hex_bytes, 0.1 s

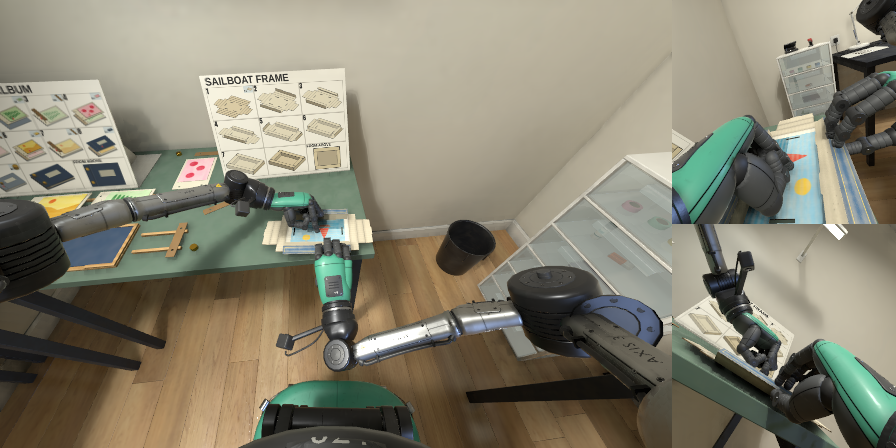R -33 463 290, -12 51 85, -6 -86 50, 6, tips 19 38 123, 21 58 124, 4 61 126, -13 61 121, -28 64 110. L -55 474 370, 46 85 -26, -86 36 -36, 0, tips 21 -44 80, 17 -47 124, 6 -44 74, -10 -40 66, -23 -39 59. Base. Head 1 41. Camera 490, 0 77 63, 100 0 0

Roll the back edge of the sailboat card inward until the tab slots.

800800800800800800FFF7F97F47FE7F48137FF8008008008008008008008008007F181382E800800800FFF8008008007F37F480D800800800800800800800800800800800800800800
